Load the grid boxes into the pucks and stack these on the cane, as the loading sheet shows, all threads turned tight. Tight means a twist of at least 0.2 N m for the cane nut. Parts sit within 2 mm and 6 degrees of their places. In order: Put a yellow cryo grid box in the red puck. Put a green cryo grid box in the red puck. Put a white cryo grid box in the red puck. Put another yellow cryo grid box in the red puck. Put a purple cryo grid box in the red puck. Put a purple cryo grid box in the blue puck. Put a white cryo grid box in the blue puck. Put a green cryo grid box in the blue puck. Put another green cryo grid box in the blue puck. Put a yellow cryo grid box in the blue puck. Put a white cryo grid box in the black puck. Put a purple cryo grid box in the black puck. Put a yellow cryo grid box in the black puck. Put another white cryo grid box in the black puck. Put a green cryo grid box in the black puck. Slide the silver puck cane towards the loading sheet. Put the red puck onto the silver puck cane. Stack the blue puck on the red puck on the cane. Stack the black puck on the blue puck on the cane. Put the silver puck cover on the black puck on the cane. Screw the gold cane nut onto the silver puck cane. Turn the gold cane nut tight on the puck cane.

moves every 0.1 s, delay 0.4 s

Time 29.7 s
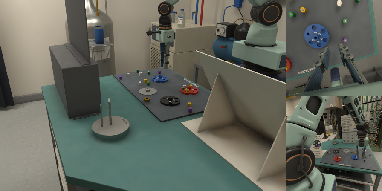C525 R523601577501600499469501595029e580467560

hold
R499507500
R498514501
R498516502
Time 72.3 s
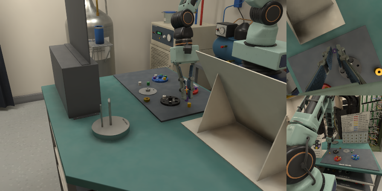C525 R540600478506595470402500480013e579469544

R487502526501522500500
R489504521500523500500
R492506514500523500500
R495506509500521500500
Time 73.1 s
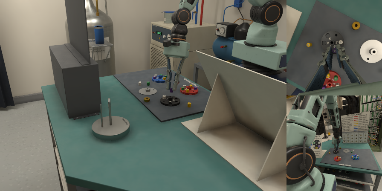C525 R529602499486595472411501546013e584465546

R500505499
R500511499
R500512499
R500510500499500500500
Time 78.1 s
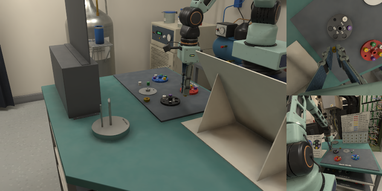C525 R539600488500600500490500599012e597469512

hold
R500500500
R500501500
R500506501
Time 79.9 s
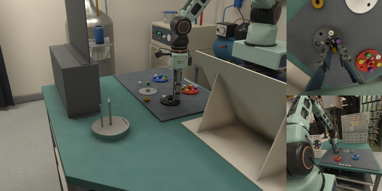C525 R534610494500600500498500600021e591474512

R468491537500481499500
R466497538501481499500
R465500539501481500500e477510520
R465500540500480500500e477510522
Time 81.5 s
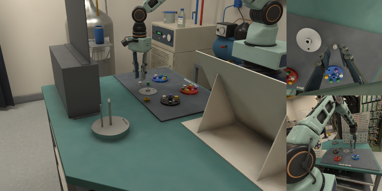C525 R494604539500600499420500560029e567484543

R500507501
R500514501
R499516501
R499512500500500500479
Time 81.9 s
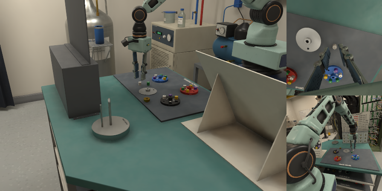C525 R495604538500600500420500560029e567484542

R500507500
R500504500
hold
hold
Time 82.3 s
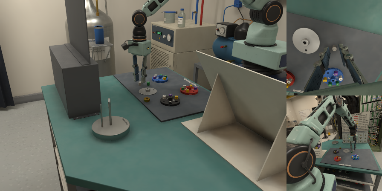C525 R494609539500600500420500560028e565487542

R500492500500499500500
R502483498500497500495
R508477490500491500500
R515478480500486500500
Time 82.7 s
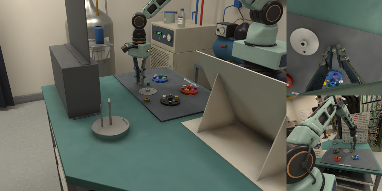C525 R494610539500600500420500560013e565487542

R520485472500483500500
R524493467500482499500
R526499466500483499500
R526500464500483500500
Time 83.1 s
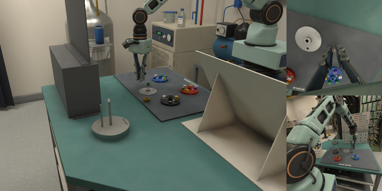C525 R496604537500600500416500555013e568483542

R526500465500483500500
R526500465500482499500
R526500464500482499500e512494486
R526500466500483499500e512494485
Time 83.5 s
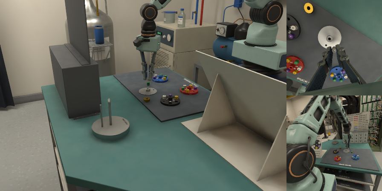C525 R506600524500600500405500532013e574476538

R527500464499483499500e512495487
R525500466499483500500e510496489
R524502467500482500500e508498489
R523504469500482500500
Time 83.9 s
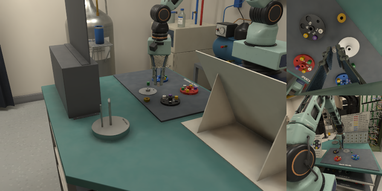C525 R519600506500600500400500502013e581472531

R517507477500483500500
R510507487500484500500
R504505494500490499500
hold
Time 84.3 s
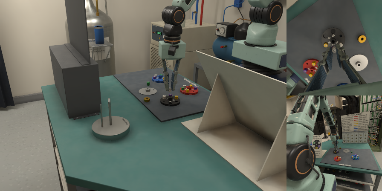C525 R529600494500600500402500479013e584470527

R500500500
hold
hold
hold
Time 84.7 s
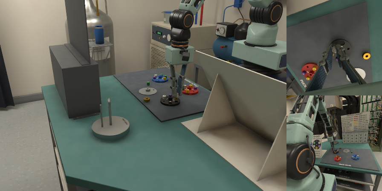C525 R534603487500600500409500459013e584471525

R500506499
R501512499
R501514499
R500511500
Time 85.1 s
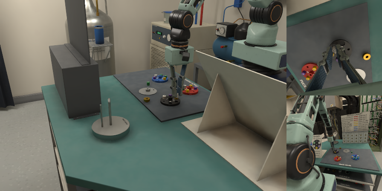C525 R534603487501600500409500459013e584472525

R500507500500500501500
R500505500500500501510
R500503500500500500508
R500501500
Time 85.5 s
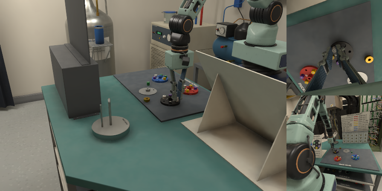C525 R534608486501600500409501459013e582474523

hold
hold
hold
hold
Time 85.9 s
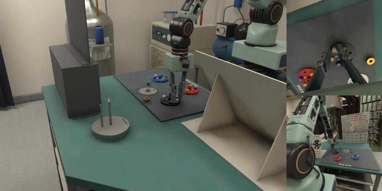C525 R534609486500600500409500459023e582475523

hold
hold
hold
R500491500
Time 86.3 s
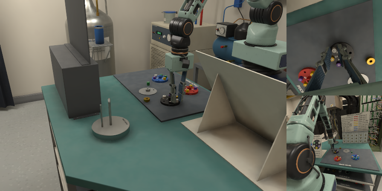C525 R534609486500600500409500459021e582475523

R498481503500501500508
R491479517500505500500
R483483533500509500500
R476490543500511500500
R475497545500510500500
R475500546500510500500
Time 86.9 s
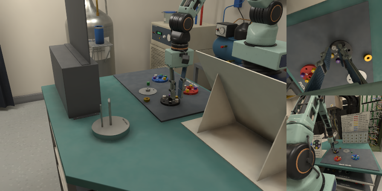C525 R533604487500600500408500460027e583473524

R474500548500510500500
R474500547500510500500
R474500547500510500500
R475502545500510500500
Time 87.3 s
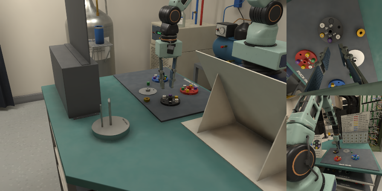C525 R522601508500600500403500476029e580470535

R477503543500510500500
R482507533501510500500
R489509520501510501500
R495506508
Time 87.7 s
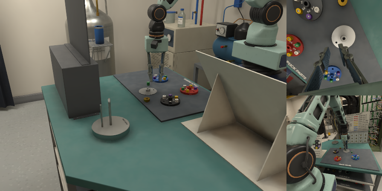C525 R511601528500600499400500491029e575473545

R498502502500502500500
R500500500
hold
hold
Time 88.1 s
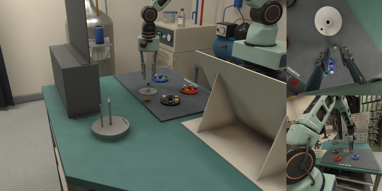C525 R505604538500600500400500504029e572476548

hold
R500507500
R500514500
R500515500
R499512500500500501479
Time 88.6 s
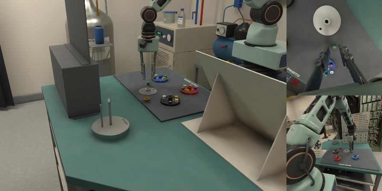C525 R505604538500600500400500505029e571477548

R500507500
R500504500
hold
R500501500
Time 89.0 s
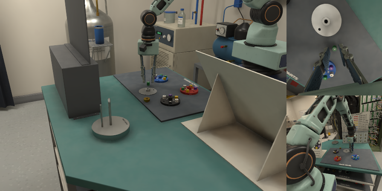C525 R505608538501600500400501505029e569479548

hold
R500501500500500500495
R500499500
R500491500e504495496
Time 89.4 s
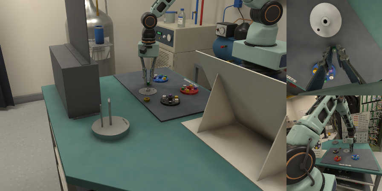C525 R505610538500600500400500505013e569480548

R501481497500502500500
R507476482500506500500
R513478468500509500500
R517487456500510500500
R519496452500510499500
R519499450500510499500
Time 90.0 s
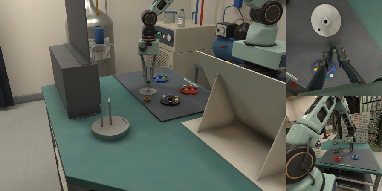C525 R505606538500600500400500506013e571478547

R520500450500510500500
R520500450500510500500
R520500450499510500500
R519501451499510500500
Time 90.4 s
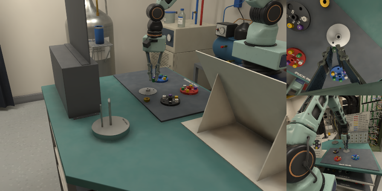C525 R512600521500600500402500520013e577473537

R518503454499510500500
R514506466499509500500
R509508477499509500500
R503505489
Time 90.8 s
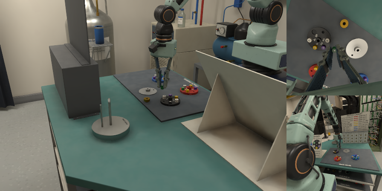C525 R522600497500600500407500536013e584473523

R501502497500502500500
hold
hold
hold
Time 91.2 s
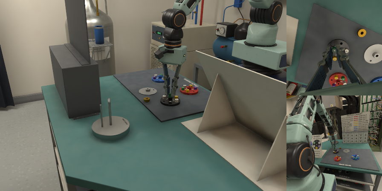C525 R527603483500600500413500549013e586475516

hold
R499506500
R499512499
R499514499
R500511500
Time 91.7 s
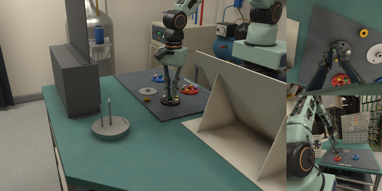C525 R527603483500600500413500549013e586475516

R500508500
R500505500500500500510
R500503500500500500508
hold
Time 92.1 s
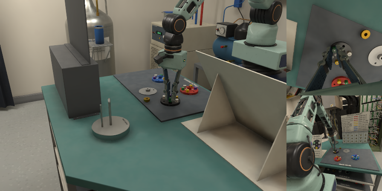C525 R527607483500600500413500549013e584478515

hold
hold
hold
R500491500
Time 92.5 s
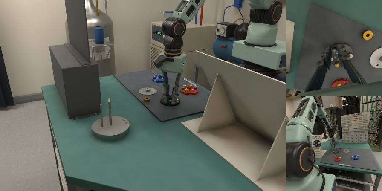C525 R527610483500600500413500549022e583479515

R500481500500501500500
R497474497498508501500
R494474494496516502514
R488478490493522503500
R483486488492524503500
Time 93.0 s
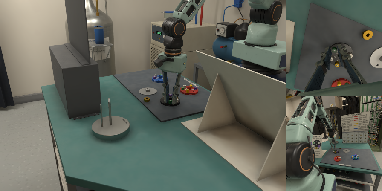C525 R527608483500600500413500549021e584478515

R481491486491527502500e502501497
R481494485490530502500
R481495484488532501500
R479496485486534500500
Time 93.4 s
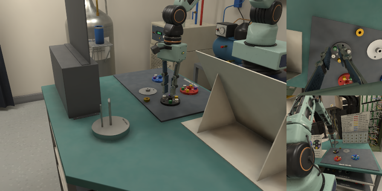C525 R524598481496600494425501566028e588473517

R478497485485536499500
R478498483484536497500
R478498483482536496500
R477499483480537495500
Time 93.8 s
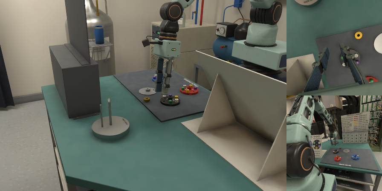C525 R515594473488597481466514593035e587474517

R477500484479537493500
R477501483477537491500
R478502485477535489500
R480502486477533488500
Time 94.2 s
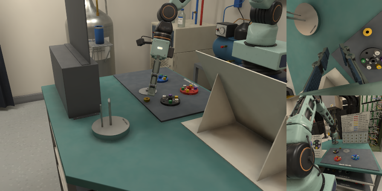C525 R505594466479592467520537591035e584476517

R480502486476531488500
R481502487475530487500
R482502489476528486500e479515522
R484503489476525485500e480517520
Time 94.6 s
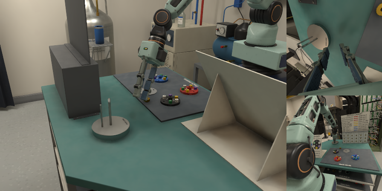C525 R495594460470583452568554550035e577480522

R485504490477523486500
R485503492479520486500
R487503494480517487500
R489503494481515488500
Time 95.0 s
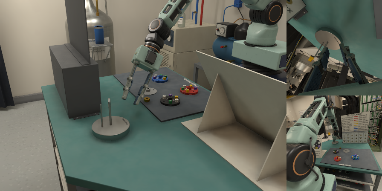C525 R487595454462571440589545496035e569487530

R491504495483513489500
R493504496486511490500
R496503498492506495500
hold
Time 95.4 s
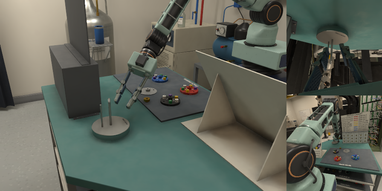C525 R482597451457560432590518459035e562494536

R500499500500500500500
R500500500
hold
R499501499500500500489
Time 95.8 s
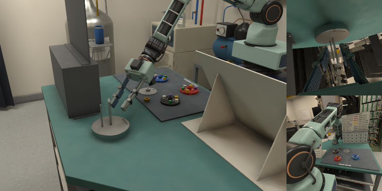C525 R479598450454553428584500446035e560498538

R495507491
R490513483
R487517479
R487515480
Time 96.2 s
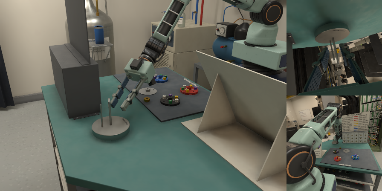C525 R479598450455553428584500446035e560498538

R491511484
R493508490500500501476
R495504495
R498502497
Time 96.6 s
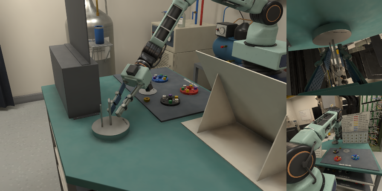C525 R475603444455553428584500446024e558506535

hold
hold
hold
hold
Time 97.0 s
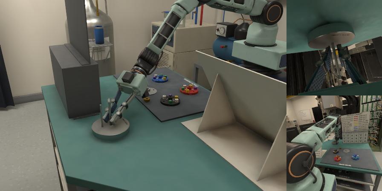C525 R472607439455553428585500447009e557513531

R504500499
R508500498500499500500
R516500497500498500500
R525500495500497500500
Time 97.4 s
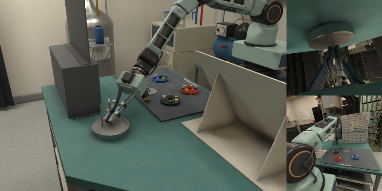C525 R472607439455553428584500446007e557513531

R532500492500496500500
R534501491501496500500
R536500491501495500500
R538500490501494499500
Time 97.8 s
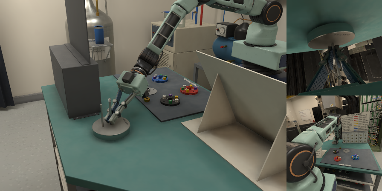C525 R474607439455553428585500447007e557511532

R534501491501495499500
R533500492500495500500
R534500492500495500500
R535500492500495500500
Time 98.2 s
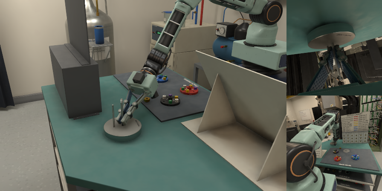C525 R485607437457552426587500450007e560504530

R534500494500495500500
R533500495500495500500
R532500496500495500500
R533500496500496500500
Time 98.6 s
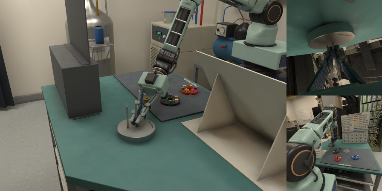C525 R497607436461553425589500454007e563500527

R532500497501496500500
R529500498500496500500
R521500499
R516500498
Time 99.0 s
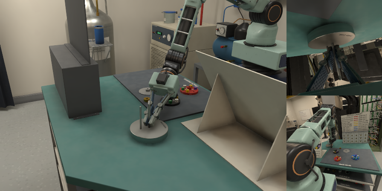C525 R506607435465552422591500459007e565497526

R511500498
hold
R507500498500498500500
hold
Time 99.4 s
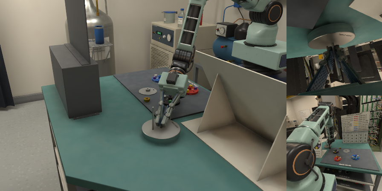C525 R516607434468553421593500462007e567493524

hold
R504500500500499500510
R501499501500500500505
R502497506
